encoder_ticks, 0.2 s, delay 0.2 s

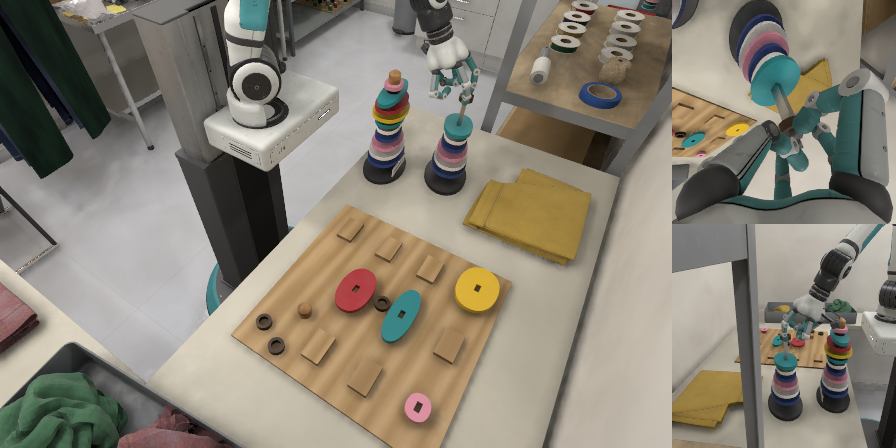R joints -47 5 122 -31 35 69, 459 323 271, 46 6 -89, 89 0 46, 47, tips 0 28 100, 26 -8 108, 21 20 147, -25 28 148, -26 -8 108. Torso joints 690. Base. Camera 719 -626 842, -37 54 -76, 83 56 0
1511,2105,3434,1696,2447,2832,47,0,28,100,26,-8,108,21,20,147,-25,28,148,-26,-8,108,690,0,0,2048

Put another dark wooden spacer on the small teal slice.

1511,2173,3466,1604,2365,2940,32,0,28,100,25,-8,109,16,19,145,-19,26,147,-25,-8,109,690,0,0,2048
